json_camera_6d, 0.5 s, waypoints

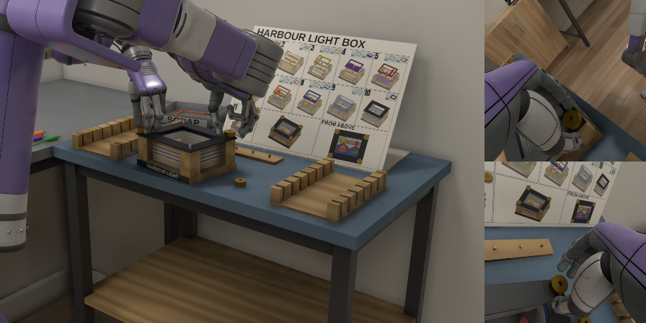R -24 -68 1416, -2 94 33, 98 -5 20, 33, tips 12 23 124, 24 71 125, 6 70 125, -10 40 63. L -210 -79 1435, -2 94 34, -54 -29 79, 34, tips 17 -23 124, 24 -72 125, 6 -71 125, -10 -40 63. Base. Camera 503, 2 -94 -34
{"right": {"position": [-0.024, -0.068, 1.416], "rotation": [-0.203, -0.329, 0.922, 0.979, -0.047, 0.199], "gripper": 0.033, "thumb": [0.012, 0.023, 0.124], "index": [0.024, 0.071, 0.125], "middle": [0.006, 0.070, 0.125], "ring": [-0.010, 0.040, 0.063]}, "left": {"position": [-0.210, -0.079, 1.435], "rotation": [-0.839, 0.173, -0.517, -0.544, -0.293, 0.786], "gripper": 0.034, "thumb": [0.017, -0.023, 0.124], "index": [0.024, -0.072, 0.125], "middle": [0.006, -0.071, 0.125], "ring": [-0.010, -0.040, 0.063]}, "base": [0.000, 0.000, 0.000]}

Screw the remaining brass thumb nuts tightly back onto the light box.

{"right": {"position": [-0.022, -0.086, 1.407], "rotation": [-0.213, -0.328, 0.920, 0.977, -0.050, 0.209], "gripper": 0.034, "thumb": [0.015, 0.022, 0.124], "index": [0.024, 0.072, 0.126], "middle": [0.006, 0.070, 0.125], "ring": [-0.010, 0.040, 0.066]}, "left": {"position": [-0.211, -0.097, 1.429], "rotation": [-0.838, 0.173, -0.517, -0.545, -0.293, 0.786], "gripper": 0.034, "thumb": [0.016, -0.023, 0.125], "index": [0.024, -0.072, 0.125], "middle": [0.005, -0.072, 0.125], "ring": [-0.010, -0.040, 0.066]}, "base": [0.000, 0.000, 0.000]}
